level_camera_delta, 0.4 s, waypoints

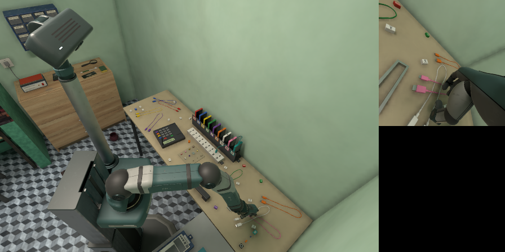R 366 1212 418, 5 98 -17, 95 0 30, 18, tips 17 24 106, 17 70 108, 6 43 74. Base. Camera 1249, 1 73 69, 100 -1 0

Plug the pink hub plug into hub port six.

R487534531500494500501t500499500i500501500m500500500 B500500500
